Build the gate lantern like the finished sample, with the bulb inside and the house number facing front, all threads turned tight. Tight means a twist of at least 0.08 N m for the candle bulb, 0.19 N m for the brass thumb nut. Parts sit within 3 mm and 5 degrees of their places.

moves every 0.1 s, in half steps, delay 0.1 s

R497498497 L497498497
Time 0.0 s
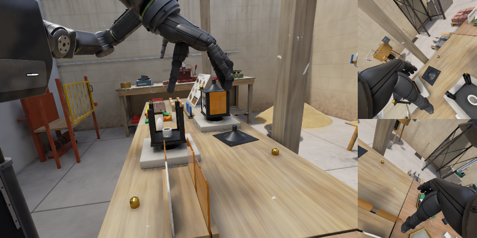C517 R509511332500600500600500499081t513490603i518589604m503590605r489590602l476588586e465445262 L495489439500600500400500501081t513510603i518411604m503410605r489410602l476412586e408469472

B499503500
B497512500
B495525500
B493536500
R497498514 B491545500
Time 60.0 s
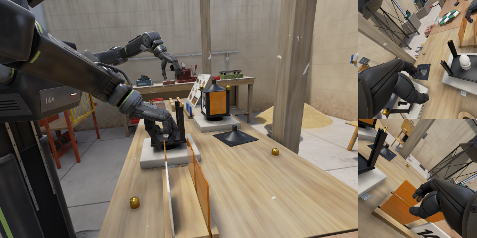C517 R487547361514599502598486514020t512523605i520556605m505556605r492534555l482533550e442481286 L488511463500600500410500544048t513491605i520431605m505431605r492466555l482467550e409479520

R497524500
R497536500
R497542500500502500500
R497538500
R496530499
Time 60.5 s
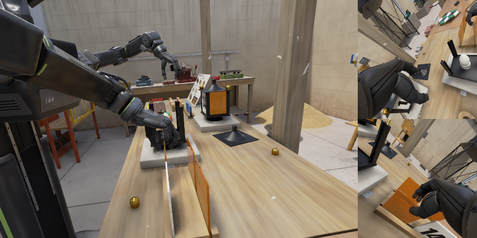C517 R486552361514599502598486514020t512523605i520556605m505556605r492534555l482533550e444484287 L488511463500600500410500544048t513491605i520431605m505431605r492466555l482467550e409479520

R496516499
hold
R499502499
Rt500504500i500497500m500497500
Rt500506500i500495500m500495500
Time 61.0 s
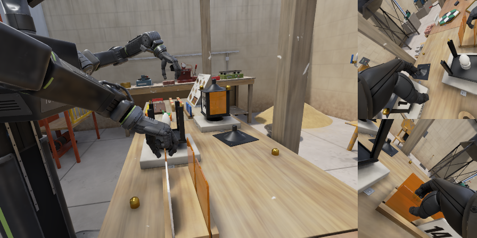C517 R486557361514599502598486513020t512523605i520556605m505556605r492534555l482533550e444487288 L488511463500600500410500544048t513491605i520431605m505431605r492466555l482467550e409479520

Rt500506500i500495500m500495500
Rt500506500i500494500m500495500
Rt500505500i500494500m500495500
Rt500505500i500494500m500495500
Rt500505500i500494500m500495500
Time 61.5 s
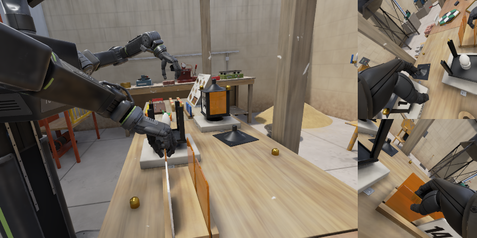C517 R486557361514599502598486513005t512531605i520548606m505549605r492534555l482533550e444487288 L488511463500600500410500544048t513491605i520431605m505431605r492466555l482467550e409479520

Rt500501500i500497500m500494500
Rt502517493i498492496m499493496r500500499l501500499
Rt505532482i496485492m499487491r500500497l501500498
Rt507541471i494480488m498482486
Rt507538473l501500498
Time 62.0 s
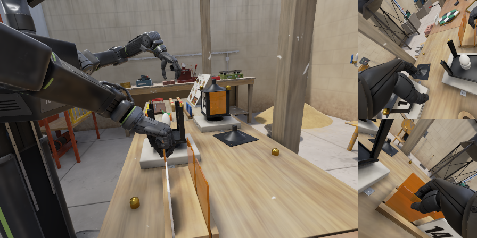C517 R486557361514599502598486513000t512534604i519545605m504545605r492534554l482533549e444487288 L488511463500600500410500544048t513491605i520431605m505431605r492466555l482467550e409479520

Rt508537474i499478488r500500498l500500498
Rr500500498
Rt506537475r500500498l500500498
hold
R499496499r500500498l500501498
R499478499
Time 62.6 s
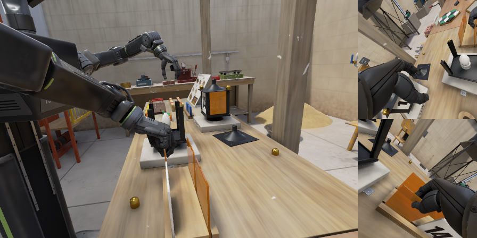C517 R486557361514599502598486513000t513535604i520545605m506545605r492533551l482533546e444487288 L488511463500600500410500544048t513491605i520431605m505431605r492466555l482467550e409479520

R499456499e493470496
R497428500r500501498l500501498e487452493
R497406500e482442493
R497388500e476438492
R497378500e470434490
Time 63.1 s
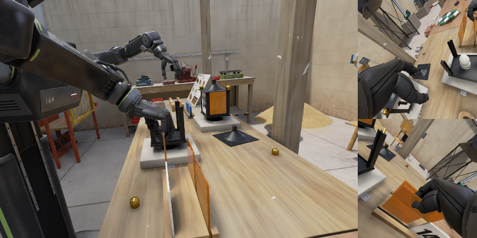C517 R486544361514599502598486513000t513535604i520545605m506545605r492534548l482535543e442480286 L488511463500600500410500544048t513491605i520431605m505431605r492466555l482467550e409479520

R497372500m498480487r500501499e469436494
R497372500e468438495
R500372506e473438504
R501374516e483440514
R505384540e502434537
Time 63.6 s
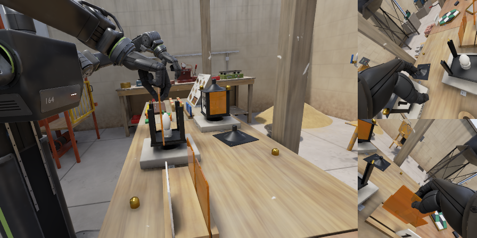C517 R486516361514599502598486513000t512535604i520545605m505545605r492535547l482535543e435466285 L488511463500600500410500544048t513491605i520431605m505431605r492466555l482467550e409479520

R509402567e514420564
R514430592e531422590
R518456611e542434607
R519480621e543440620
R519492623e540452625
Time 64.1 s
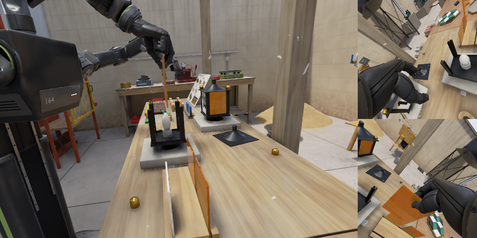C517 R490498379513599501598487513000t512535604i520545605m505545605r492535547l482535543e439450300 L488511463500600500410500544048t513491605i520431605m505431605r492466555l482467550e409479520

R519498623e540470625
R519498623e539488624
R519500623e536500621
R518502619501498499500e529508617
R515508602e522514601
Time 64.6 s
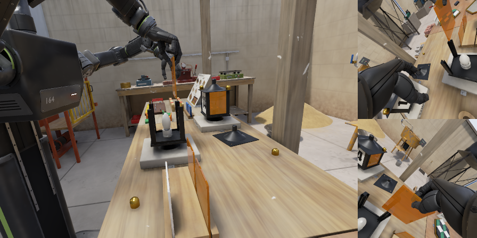C517 R494498405513599501598487513000t512535604i520545605m505545605r492535547l482535543e448443328 L488511463500600500410500544048t513491605i520431605m505431605r492466555l482467550e409479520

R511514581
R506524547
R502530520
R500524503
Rt505536476r499501500
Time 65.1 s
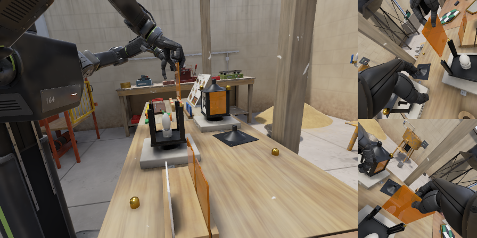C517 R497503422513599502598487514000t512535604i520545605m505545605r492535547l482535543e451446344 L488511463500600500410500544048t513491605i520431605m505431605r492466555l482467550e409479520

R497502497
hold
hold
hold
hold
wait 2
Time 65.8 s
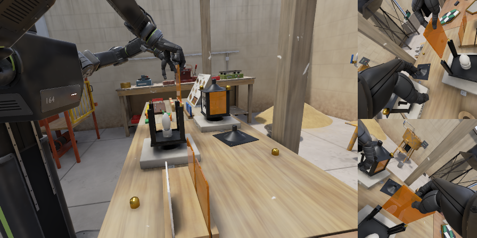C517 R497504422514599502598486514000t512535604i520545605m505545605r491536547l482535543e452447344 L488511463500600500410500544048t513491605i520431605m505431605r492466555l482467550e409479520

R497500497501502499500
R494504497501502496500
R493508496501504496500
R493508496
R494510497
R497510497
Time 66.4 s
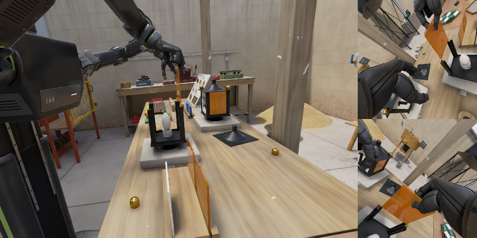C517 R496505422515599502598484512000t512535604i520545605m505545605r491536547l482535543e452447344 L488511463500600500410500544048t513491605i520431605m505431605r492466555l482467550e409479520

R497512497
R497512497
R497512497
R497512497
R497512497
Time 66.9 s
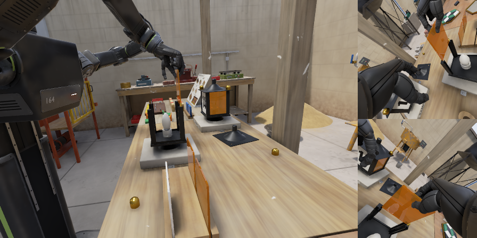C517 R496508421516599502598484512000t512535604i520545605m505545605r491536547l482535543e453448345 L488511463500600500410500544048t513491605i520431605m505431605r492466555l482467550e409479520

R497512500
R497510500
R497508497
R497502497
hold
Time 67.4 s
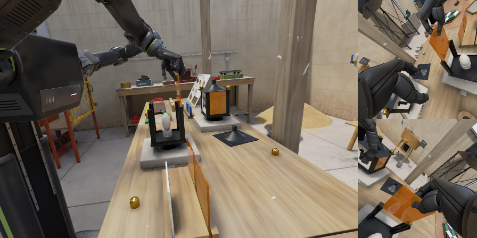C517 R496511422516599502598484512000t512535604i520545605m505545605r491536547l482535543e454449345 L488511463500600500410500544048t513491605i520431605m505431605r492466555l482467550e409479520

hold
R497520497e503506509
R497544497e510516513
R499570499e517528517
R499584499e521540519
